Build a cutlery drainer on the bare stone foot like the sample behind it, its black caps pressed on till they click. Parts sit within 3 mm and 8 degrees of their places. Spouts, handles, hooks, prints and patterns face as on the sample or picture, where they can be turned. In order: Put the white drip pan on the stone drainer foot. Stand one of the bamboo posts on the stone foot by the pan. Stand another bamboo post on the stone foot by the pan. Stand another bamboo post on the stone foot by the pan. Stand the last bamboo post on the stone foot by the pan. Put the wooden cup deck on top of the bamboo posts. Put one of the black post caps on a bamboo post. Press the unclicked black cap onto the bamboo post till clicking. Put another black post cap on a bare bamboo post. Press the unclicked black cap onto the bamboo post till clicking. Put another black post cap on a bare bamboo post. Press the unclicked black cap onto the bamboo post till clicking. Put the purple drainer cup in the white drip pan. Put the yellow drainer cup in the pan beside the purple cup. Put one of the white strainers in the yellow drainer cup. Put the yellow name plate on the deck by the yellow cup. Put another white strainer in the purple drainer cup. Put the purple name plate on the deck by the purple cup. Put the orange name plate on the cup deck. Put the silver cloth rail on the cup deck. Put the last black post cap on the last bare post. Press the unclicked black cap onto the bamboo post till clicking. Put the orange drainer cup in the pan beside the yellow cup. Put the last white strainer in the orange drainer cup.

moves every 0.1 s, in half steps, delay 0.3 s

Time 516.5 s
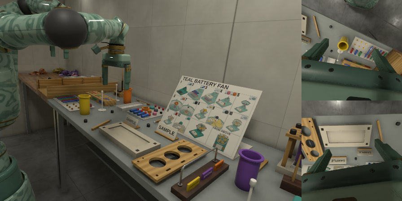C516 R466536437501600500419501558110e448489367 L385516493500600500418500558110e326452532

hold
L498500499e502518512
L498498499e512548523
Le519568527
R498498499 Le522578525
R498498499 Le522578520
Le524576510
Le522570505
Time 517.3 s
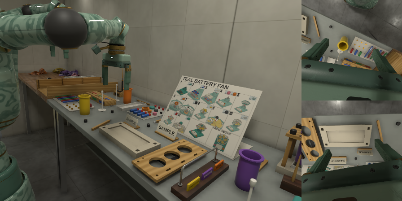C516 R466536437501600500419501558110e448489367 L385516493499600500418500558110e329465537

Le517554501
hold
hold
hold
B500500499
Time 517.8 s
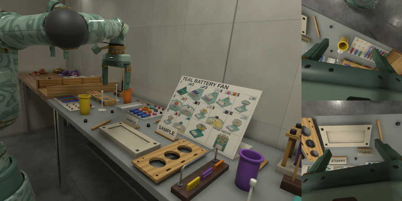C516 R466536437501600500419501558110e448489367 L385516493500600500418500558110e333480539

B502500493
B506500483
B510501473
B513501463
B515501454
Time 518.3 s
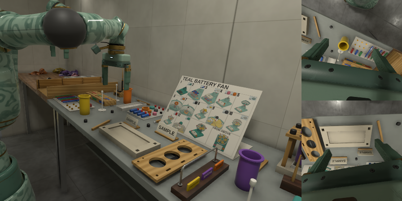C516 R467536435501600500420501560110e448489365 L387516493500600500420500560110e336480539

B518501447
B521501439
B523500433
B525500427
B526501423
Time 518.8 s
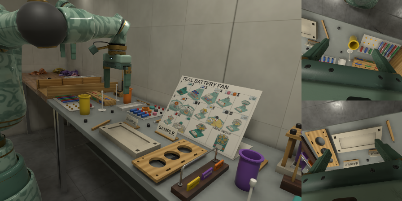C516 R470536417501600500432501573110e439489352 L402516488500600500431500573110e360480543

B527501420
B527500418
B528500416
B528500419
L498498499 B528501419
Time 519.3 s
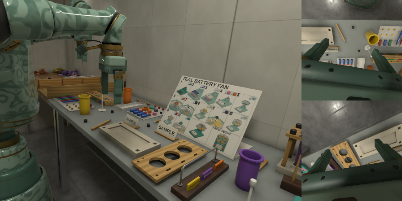C516 R468536383501600500458501591110e421489333 L426516472500600500458500591110e399480538

B526501423
B524500428
B523500433
B521501439
B518501447
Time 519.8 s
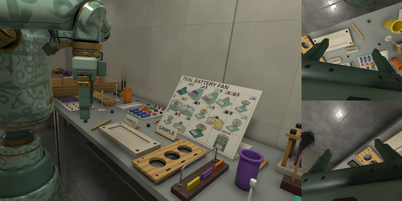C516 R459536358501600500483501599110e397489320 L441516454500600500483500598110e436479523

B515501455
B512501464
B509500473
B506500484
B503500493
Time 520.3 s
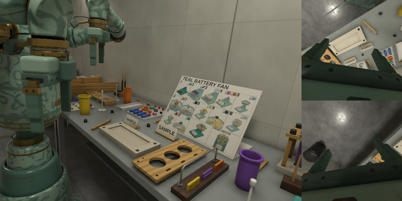C516 R448536340501600500503500600110e381489316 L449516438500600501502499600110e456479508

hold
hold
hold
hold
hold
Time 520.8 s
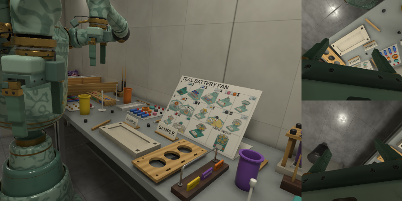C516 R447536338501600499505501600110e378489315 L449516437500600501504499600110e459479505

hold
L502498516500496500460e499488517
L506498533500490500460e498474540
L509506560500484500460e496470566
L514516584500480500500
L519526599500480500500
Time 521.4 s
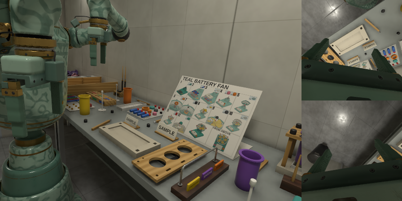C516 R447536338501600500505500600110e378489315 L450516441500600500499500600110e459477509

L520536602500480500460
L519544599502482501460e484538600
L517548598502484501472e477544595
L517550598502486501500e469546593
L518550597502486501500e462546590
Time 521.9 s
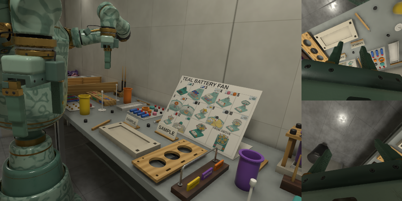C516 R447536338501600500505500600110e378489315 L455524464500600500483500599030e457480535

L520552597500482500500e453552591
L519552595500482500500
L517554598502482501500
L518552597503480499500
L517552594501482498500
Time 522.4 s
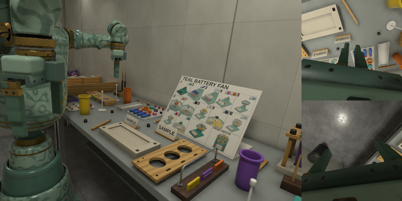C516 R447536338501600500505500600110e378489315 L460538490499600500469500595015e446493560

L518554592500482500500e430538557
L519558593500482500500e432538547
L518560592503482499500e435530540
L517564588503482499500
L517568583500482500500
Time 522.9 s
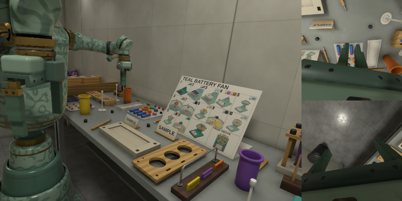C516 R447536338501600500505500600110e378489315 L465554518499600500452499588015e428503577

L516574581500480500500
L515576573501480498500
L512580564501480498500
L510578554501480498500
L508560538501484498500
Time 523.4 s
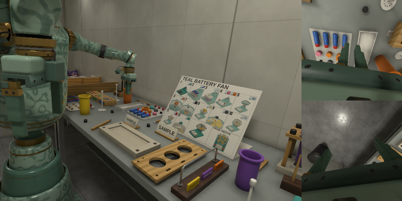C516 R447536338501600499505500600110e378489315 L469571537499600501439498579015e416507583

L504538521500490500500
L501518507
hold
L501500498
hold
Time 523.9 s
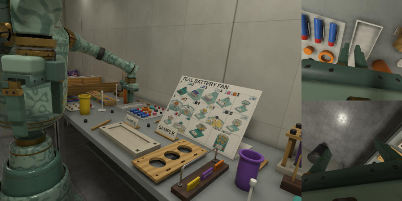C516 R447536338501600499505501600110e378489315 L470585547498600501430498571015e413511584

L500500500
L500508500
L498518499
L498530499501502498500
L500534500
L500532500
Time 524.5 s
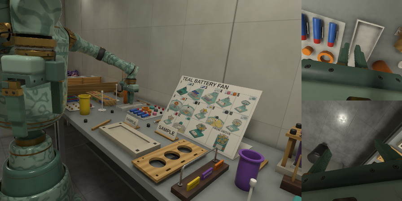C516 R447536338501600499505501600110e378489315 L470587546498600501430498571015e413512583

L500522500
hold
L497502501
L498500499
L500500500500500500485
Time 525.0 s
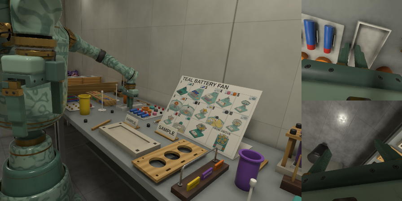C516 R447536338501600499505501600110e378489315 L470594546499600502431498572015e414514582

hold
hold
hold
hold
hold
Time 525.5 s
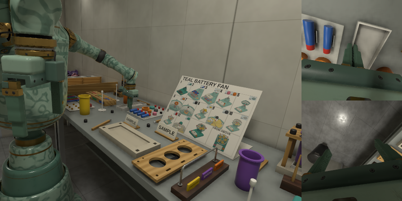C516 R447536338501600499505501600110e378489315 L470594546499600502431498572002e414514582

L498484499
L499466497500502500500
L499446482500514500500
L498434462500526500500
L497434446500534500500
L497440436499538502500
L498446428499540502500
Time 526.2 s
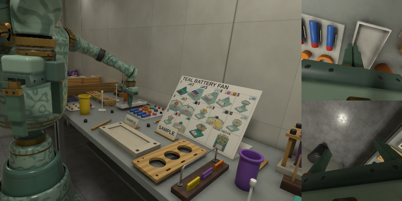C516 R447536338501600499505501600110e378489315 L470584543500600501438499578002e414511583

L498452421500540500500
L495460413500538500500
L496466407500538500500
L497474399500540500500
L497480394500540500500
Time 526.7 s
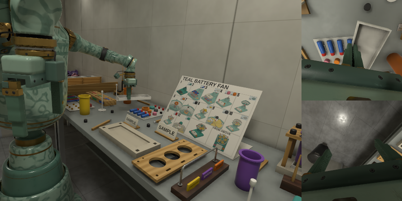C516 R447536338501600499505501600110e378489315 L470572525500600501465499594002e424512578

L495488389500540500500
L495494389500538500500
L494500387498536499500
L496504386498538499500
L496510390498538499500
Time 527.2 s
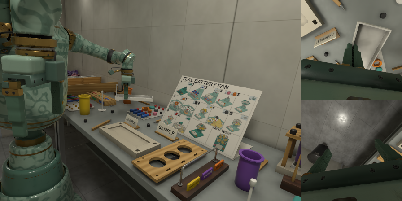C516 R447536338501600499505501600110e378489315 L469567495499600501504499600002e441515561

L496514392500538500500e536526404
L495522398500538500500
L495530404498540499500
L495538413498540499500
L497542420498538499500
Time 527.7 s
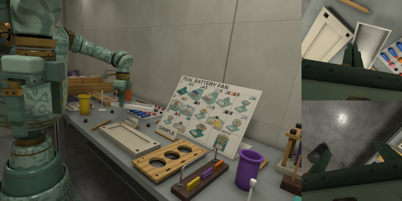C516 R447536338501600499505501600110e378489315 L467570466499600501538499592002e453520535

L496546431498536499500
L497548440499534497500
L499540461499526497500e482536460
L499530476498518499500
L500514489
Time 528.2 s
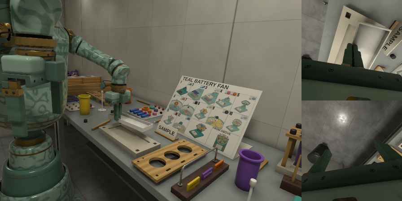C516 R447536338501600499505501600110e378489315 L466580447499600501566500575002e452529515

L501504498
hold
hold
hold
hold
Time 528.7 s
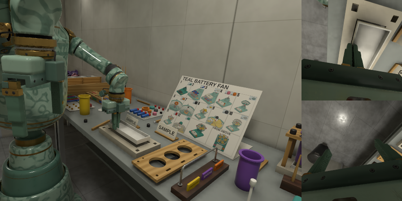C516 R447536338501600499505501600110e378489315 L466586442499600501573500568002e450532512

L499506502501500498500
L499512502
L500514500
L500512500
L498510499
L497510501
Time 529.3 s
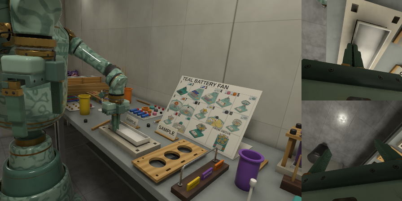C516 R447536338501600499505501600110e378489315 L466588443500600501573499568002e449533512

L500506500
hold
hold
hold
R500496504501496498460 L499500502500500500513
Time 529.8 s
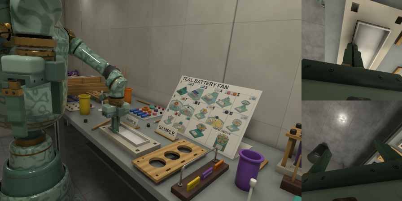C516 R447536338501600499505501600110e378489315 L466590443500600501573499568002e448534512

R503494512500488496460 L499496502
R511496541499480491460 L499484502
R519500573500476489460 L501468503
R526508598502474490465 L508444516
R528514609502476490500 L516422533
R529518612500474489500 L522414546
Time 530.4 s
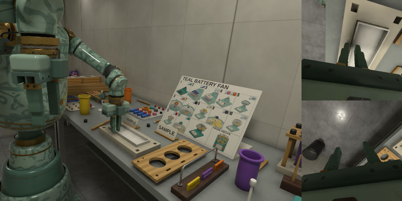C516 R450536349507600500490501599021e382494315 L466585443500600501574499568015e449533512

R529518612501472487500 L527412555
R528518614501472487500 L530412563e516444555
R524518612502472490500 L532416568
R522516611502472490500e582550558 L533420570
R522514613501472487500e579550566 L535420571
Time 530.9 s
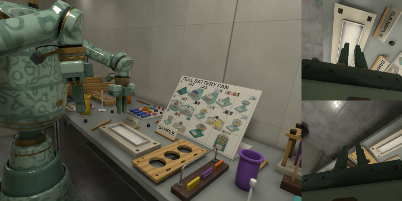C516 R457540375516599503469502595020e404513323 L473565455500600500573499568015e456519524

R518514616502472486500e575546575 L536424574
R514512617503470488500e567538578 L535430576
R506510615502470496500e569524583 L536440578
R500508613498472506500e570506586 L536454574
R493506614495470511500e574482588 L528478557
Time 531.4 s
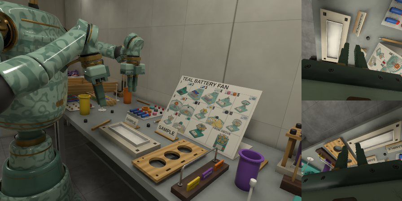C516 R463545409524597510443506582020e425524341 L483543476500600500573500568015e456504539

R485506613496470514500 L517498537
R478514610496470516500 L507504518
R471526605494472515500e536508600
R463540597487476516500e527510605
R462552586480482517500e526494604
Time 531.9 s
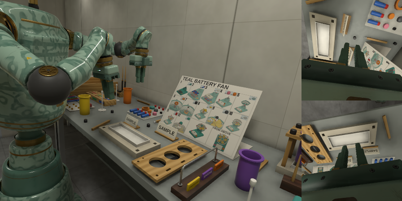C516 R461547436512599510425503566020e443522365 L489540487500600501573500568015e453501546

R458566578473484517500e519488604
R458576569471486516500e507502603
R455580559474488515500e489522597
R456584553477490514500e476536592
R462584545477490514500e468538586
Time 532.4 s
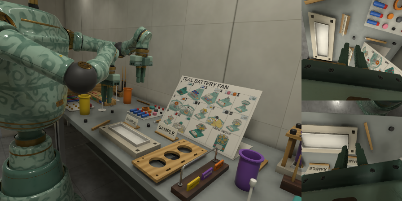C516 R450565460495599488413502550020e449521393 L489540487500600501573500568015e453501546

R466582534477490514500e468528580
R480558517482492512500e479512556
R491532505488494508500e489502530
R496514500e495500513
R498504499
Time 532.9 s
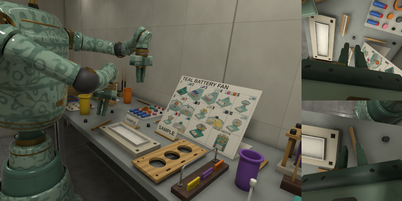C516 R443583469486594469409501542020e443528415 L489540487500600501573500568015e453501546

hold
hold
R500510500
R498520499
R498532499
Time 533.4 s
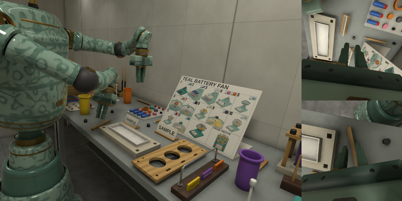C516 R443585469485593466409500541020e442528416 L489540487500600501573500568015e453501546

R499540497
R498536499
R500524500
R500512500
hold
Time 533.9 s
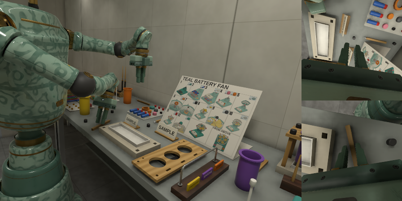C516 R442593469485593466409500541020e439533417 L489540487500600501573500568015e453501546

hold
R498498499500500500480
hold
R500500500
hold
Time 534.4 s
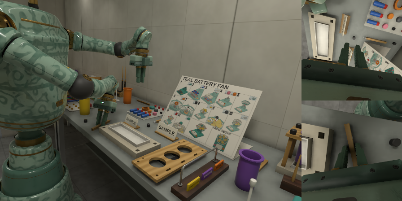C516 R442594469485593466409500541015e438534417 L489540487500600501573500568015e453501546

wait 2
R500484500
R500470500501500498500
R504466502510504491500
R507470503521506485500e512506457
R511470505529508482500
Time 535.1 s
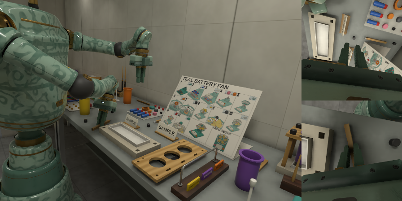C516 R443592469485593466409501541011e439532417 L489540487500600501573500568015e453501546

R511470505531508478500
R513470505531508478500
R516472504531508478500
R516476503531508478500
R518478503532508476500e481532453
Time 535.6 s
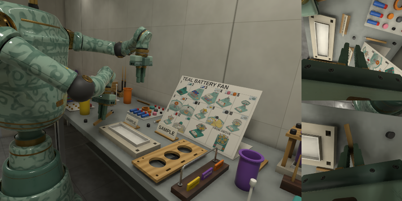C516 R446583470501600491412506548011e441535403 L489540487500600501573500568015e453501546

R517478505532508476500
R518480503532508476500
R519482501531508478500
R519486501531506478500
R521488502532508476500
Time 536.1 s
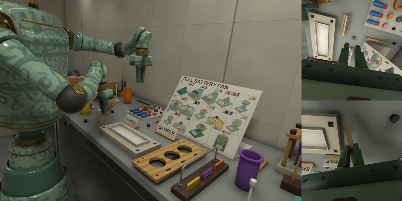C516 R451577471523596518418509556011e437542391 L489540487500600501573500568015e453501546

R522488500532508476500
R524490499532508476500
R529492497532508476500
R533494494532508476500
R533494494532508476500
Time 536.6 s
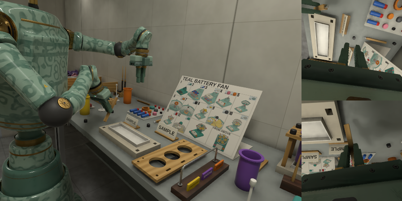C516 R456574471541582539423508564011e429548379 L489540487500600501573500568015e453501546

R533496494532508476500
R530498495532508476500
R526500496531508478500
R521500496530506480500
R514500497522504483500
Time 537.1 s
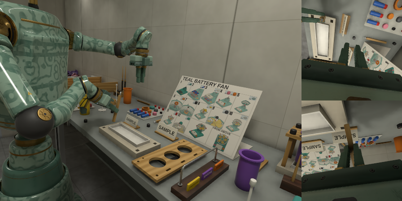C516 R465573470560558555430505571011e420552368 L489540486500600501573500568015e453501546

R508500497514504488500
hold
hold
hold
R499506502
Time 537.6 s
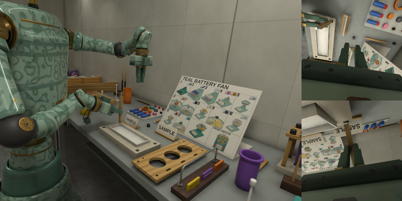C516 R469573469569537562433501575011e412556365 L489540487500600501573500568015e453501546

R498512504
R499516502
R500516500499500502500
R498520499
R498530499
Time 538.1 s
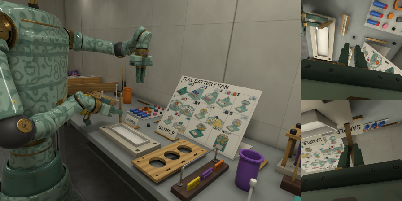C516 R469575469570537562433501575011e411557366 L489540487500600501573500568015e453501546

R500532500e497502501
R500530500e501500503
R500522500
hold
hold
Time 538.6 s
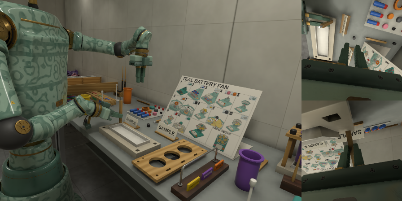C516 R469580469570536562433501575011e410557366 L489540486500600501573500568015e453501546

R500508500 L504500502503504499504
R500502500499500502512 L505498504505508498500
L510498508512516498500
R498500499 L513500510516522498500
R489492491 L517506511519528497500
R478484480 L520514515521530496500
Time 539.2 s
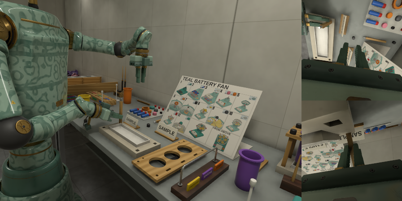C516 R469580469570537562433500575023e410557366 L489540487501600504576497565019e454501545

R474468474496498505500 L525520517521530496500
R477450473490498509500 L529528519521530496500e504512484
R489432465482494516500 L533536520521530496500e502522486
R498422454475492522500 L536542524521532496500e501526487
R506426433472490525500 L538546523521530496500e499530487
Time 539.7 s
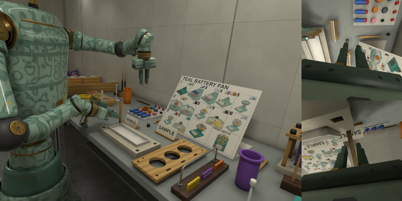C516 R465575465568540562433500574023e410555361 L495543491506598520590486542019e456501540

R512436416473490523500 L540550523520530493500e497540486
R514446404476490520500 L537548520519530495500
R518454397479492519500 L533544518521532496500
R519460393481494518500 L530540517522532494500
R520464391482494516500 L529540514520532493500
